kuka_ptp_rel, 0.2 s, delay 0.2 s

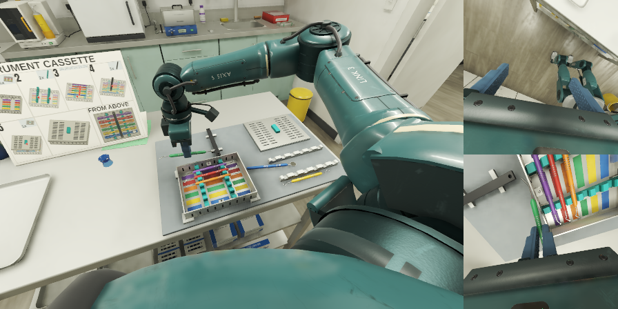R joints 99 37 -106 97 -84 79 -6, 481 -162 87, 1 0 -100, -90 43 -1, 8. L joints 22 125 0 113 129 -97 19, 289 404 329, 0 0 -100, 0 -100 0, 110. Torso joints 439. Base. Head -35 46. Camera 95 -47 468, 57 -40 -72, -58 -81 0

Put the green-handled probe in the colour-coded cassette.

R: PTP_REL {A1 0.52, A2 5.07, A3 -0.52, A4 9.89, A5 -2.61, A6 -0.20, A7 2.16}
R: GRIP(0.0)
L: PTP_REL {A1 -0.06, A2 -0.05, A3 -0.05, A4 -0.04, A5 -0.07, A6 0.04, A7 -0.04}
